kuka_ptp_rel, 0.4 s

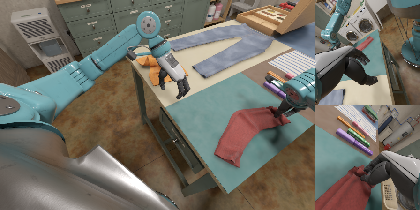R joints 88 19 -89 66 43 -83 94, 669 -185 838, 0 0 -100, 75 -66 0, 3, tips 15 32 125, 21 49 125, 5 50 125. L joints 55 43 -31 105 90 -93 -45, 464 198 912, 0 0 -100, 0 100 0, 54, tips 15 -12 124, 21 -81 125, 4 -81 125. Torso joints 240. Base. Camera 156 43 1285, 49 34 -80, 58 -82 0

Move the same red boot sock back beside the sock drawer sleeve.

R: PTP_REL {A1 4.21, A2 4.63, A3 -0.44, A4 12.89, A5 1.48, A6 -3.77, A7 -0.30}
R: GRIP(0.0)
L: PTP_REL {A1 -0.13, A2 0.07, A3 0.03, A4 0.07, A5 0.00, A6 0.07, A7 -0.04}
L: GRIP(54.3)
